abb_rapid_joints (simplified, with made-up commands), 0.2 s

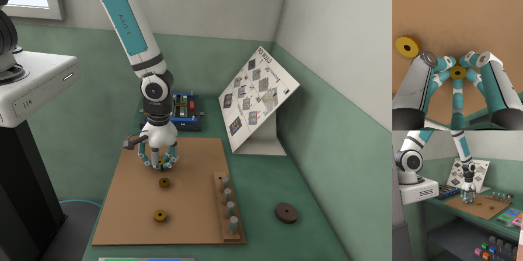R joints 1 33 124 0 23 -90, 481 -3 23, 1 0 -100, 1 100 0, 23, tips 0 -19 146, 18 -7 146, 12 16 146, -11 16 146, -18 -7 146. Torso joints 707. Base. Camera 601 -517 502, -3 83 -56, 99 9 8
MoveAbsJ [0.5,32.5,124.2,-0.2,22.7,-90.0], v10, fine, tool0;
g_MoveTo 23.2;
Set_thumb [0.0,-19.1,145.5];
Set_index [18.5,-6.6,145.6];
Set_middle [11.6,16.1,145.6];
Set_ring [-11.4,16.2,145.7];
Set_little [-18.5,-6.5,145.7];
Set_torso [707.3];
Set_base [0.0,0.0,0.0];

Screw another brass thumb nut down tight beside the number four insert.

MoveAbsJ [0.5,32.4,124.3,-0.2,22.9,-90.0], v10, fine, tool0;
g_MoveTo 8.1;
Set_thumb [0.0,-2.9,135.9];
Set_index [-5.5,2.4,129.6];
Set_middle [-3.0,-4.3,129.6];
Set_ring [3.6,-5.2,129.2];
Set_little [4.9,2.3,129.9];
Set_base [-0.2,0.0,0.0];
